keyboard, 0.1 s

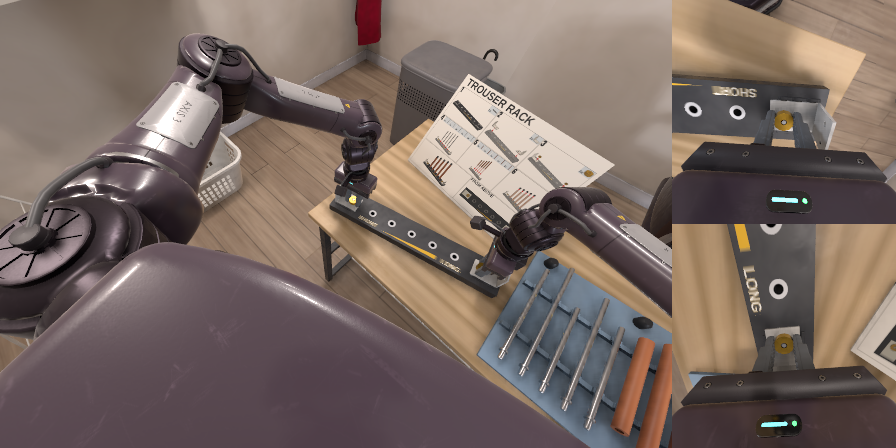R 388 649 238, 0 100 0, 56 0 83, 25. L 52 648 456, 0 100 0, -83 0 56, 25. Base. Head 31 60. Camera 694, 0 87 50, 100 0 0

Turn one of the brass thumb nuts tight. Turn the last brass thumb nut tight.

R> e12 x25 L> e12 x25
